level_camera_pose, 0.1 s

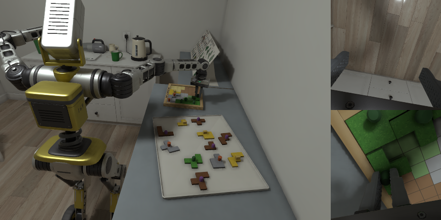R 240 599 1128, 0 100 0, -93 0 36, 14. L -606 450 1222, 0 100 0, -100 0 9, 110. Base. Camera 644, 2 54 84, 100 -4 0
R560650532500600500407500536014 L348612556500600500400500509110 B500500500

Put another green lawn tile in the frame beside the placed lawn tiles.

R560651532500600500407500536000
